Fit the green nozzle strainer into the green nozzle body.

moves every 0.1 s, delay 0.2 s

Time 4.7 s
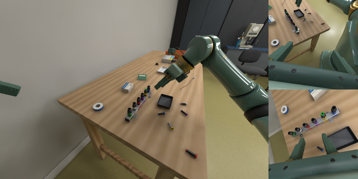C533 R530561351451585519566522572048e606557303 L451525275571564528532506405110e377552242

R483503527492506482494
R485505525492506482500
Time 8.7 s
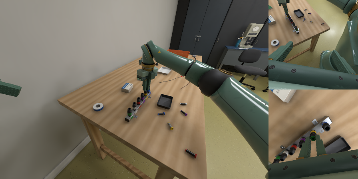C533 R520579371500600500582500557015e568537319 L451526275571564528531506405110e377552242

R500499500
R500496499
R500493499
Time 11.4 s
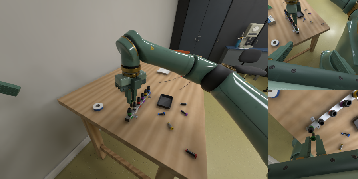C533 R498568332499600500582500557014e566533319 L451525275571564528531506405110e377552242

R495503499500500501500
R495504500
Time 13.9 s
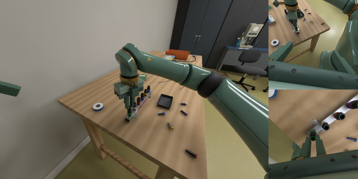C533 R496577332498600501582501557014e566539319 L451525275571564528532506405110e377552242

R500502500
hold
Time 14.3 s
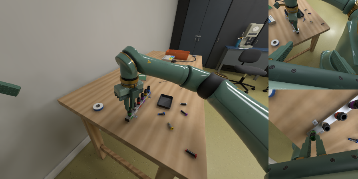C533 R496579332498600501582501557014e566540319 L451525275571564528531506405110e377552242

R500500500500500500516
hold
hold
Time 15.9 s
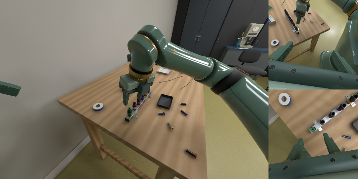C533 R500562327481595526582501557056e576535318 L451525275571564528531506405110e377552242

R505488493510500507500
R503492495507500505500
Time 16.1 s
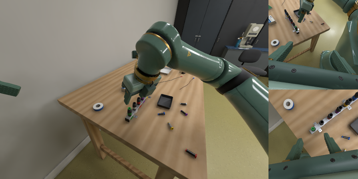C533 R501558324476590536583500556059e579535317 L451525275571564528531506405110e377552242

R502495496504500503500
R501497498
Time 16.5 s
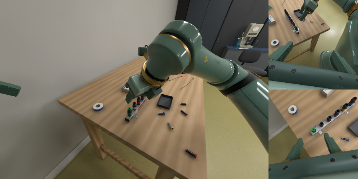C533 R502555323470585544582500557059e583536316 L451525275571564528531506405110e377552242

hold
hold
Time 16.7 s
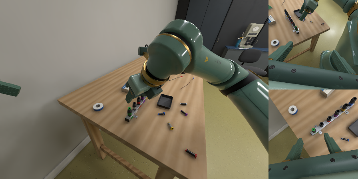C533 R502555323470585543582500557059e583536316 L451525275571564528531506405110e377552242

hold
hold
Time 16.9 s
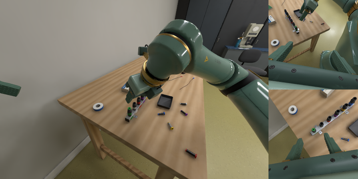C533 R502555323470585543582500557059e583536316 L451525275571564528531506405110e377552242

hold
hold
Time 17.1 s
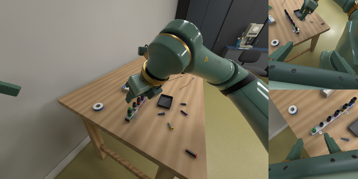C533 R502555323470585543582500557059e583536316 L451525275571564528531506405110e377552242

hold
hold
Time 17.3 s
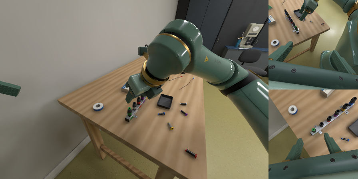C533 R502555323470585543582500557059e583536316 L451525275571564528531506405110e377552242

done
